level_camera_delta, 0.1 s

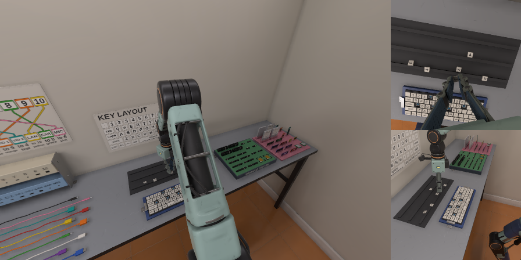R -140 651 574, 0 100 0, 64 0 77, 15. Camera 716, 0 56 83, 100 0 0

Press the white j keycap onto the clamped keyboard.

R512498473499470500494
